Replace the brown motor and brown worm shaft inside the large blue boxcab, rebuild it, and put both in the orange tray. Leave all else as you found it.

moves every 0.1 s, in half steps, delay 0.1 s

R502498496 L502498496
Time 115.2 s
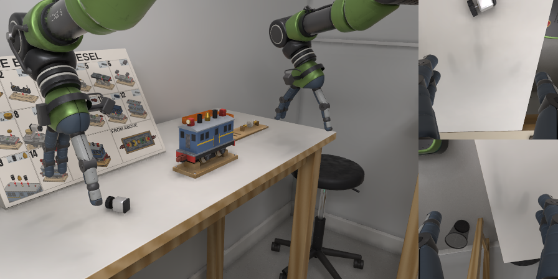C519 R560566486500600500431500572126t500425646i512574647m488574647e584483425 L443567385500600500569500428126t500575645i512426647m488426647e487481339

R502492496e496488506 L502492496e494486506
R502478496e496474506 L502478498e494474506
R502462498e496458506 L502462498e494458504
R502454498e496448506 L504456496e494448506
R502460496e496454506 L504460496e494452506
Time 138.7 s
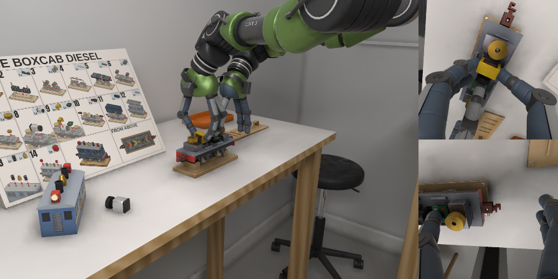C519 R511573480491599490561513578126t500425646i512574646m488574646e595493454 L493568458506600496408507538025t500519645i512481650m488472647e543494377

hold
Rt500519505
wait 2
L502468500500498500500
L502442496498494500500
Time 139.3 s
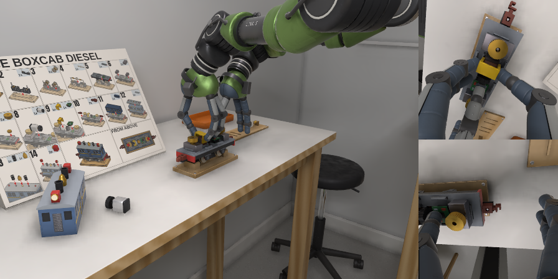C519 R511573480491599490561513578126t500426645i512574646m488574646e595493454 L493568459506600496408507538025t500519645i512481650m488472647e543494378

Rt500517506 L496436468496490498500
L489458433496486496500
L485500401494482494500
L482538387494480494500
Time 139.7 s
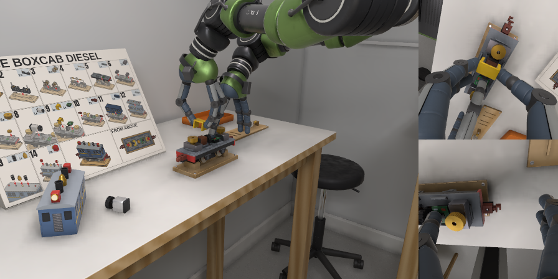C519 R511573480491599490561513578126t500425645i512574646m488574646e595493454 L493559456506600495406508534025t500519645i512481650m488472647e544495374

L482564381492478495500
L480574385494478494500
L484582403494480494500
L489588427496484496500
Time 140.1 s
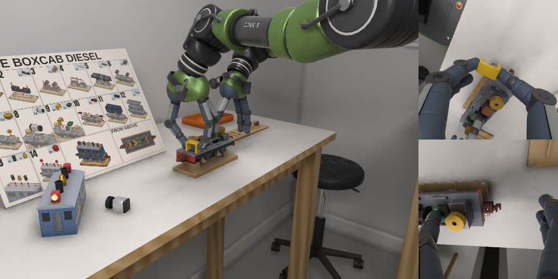C519 R511573480491599490561513578126t500425646i512574646m488574646e595493454 L489567433511599493403513520025t500519645i512481650m488472647e547498363

L495580456496490498500
L499562480498494498500
L500540496
L500526500
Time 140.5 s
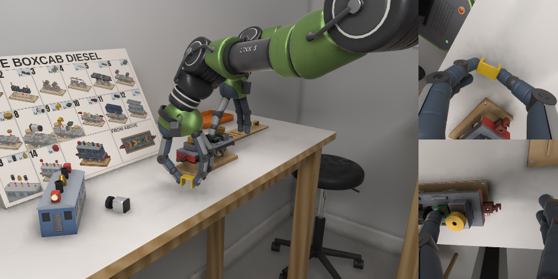C519 R511573480491599490561513578126t500425646i512574646m488574646e595493454 L487581423514599491402515513025t500519645i512481650m488472647e547499361

hold
hold
hold
L502504500t500500501i500515495
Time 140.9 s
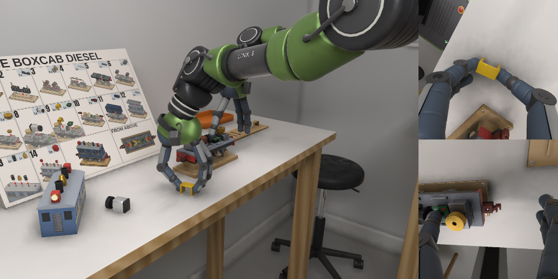C519 R511573480491599490561513578126t500425646i512574646m488574646e595493454 L487585423515599491402516512025t500519645i512481650m488472647e546498362

L502506500t500500501i500505499
Lt500501500i500499500m500499500
L502504500t500500499i500497500m500497500
L502500500t500502499i500496500m500496500
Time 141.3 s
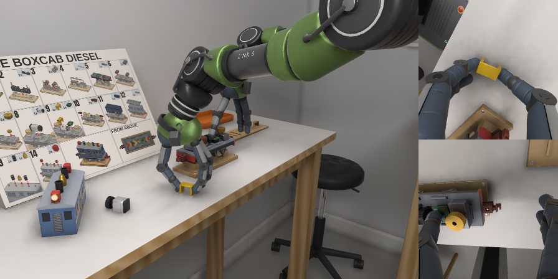C519 R511573480491599490561513578126t500425646i512574646m488574646e595493454 L487585423515599491402516512027t500521646i512481650m488472647e546498362

L504492500t500504500i500496499m500495500
Rt500517505 L504466500t500510500i500488497m500493500
L504436506500504502500i500491497m500496500
L506408528502518504500t500506500i500494497m500500501
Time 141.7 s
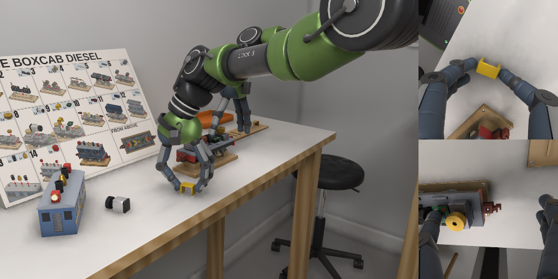C519 R511573480491599490561513578126t500425646i512574646m488574646e595493454 L487584423515599491402516512033t500523645i512477650m488468647e547499361

L512398555505532508500t500502500i500499498m500504500
L518406587507544508500i500501499m500506500
L523424611509550507500m500505500
L524446627511552507500i500501500
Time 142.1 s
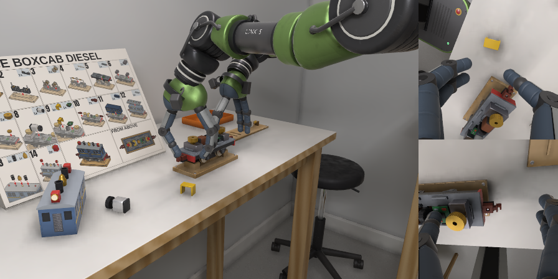C519 R511573480491599490561513578126t500426645i512574646m488574646e595493454 L489567431509599492405511528044t500530645i512470646m488468647e549499360

L524468627513550507500m500502500
L521502607510542505500
Rt500516506 L515530579508530503500
L509534544504518502500
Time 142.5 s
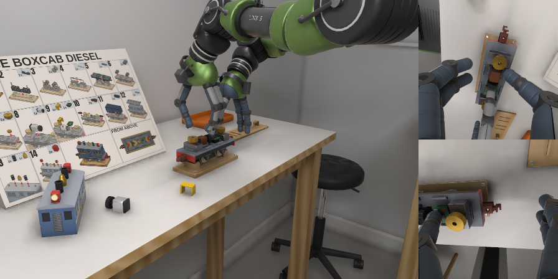C519 R511573480491599490561513578126t500425645i512574646m488574646e595493454 L493560453503600496417505556042t500530645i512471646m488471647e546497369

L503520518504508500500
hold
hold
hold
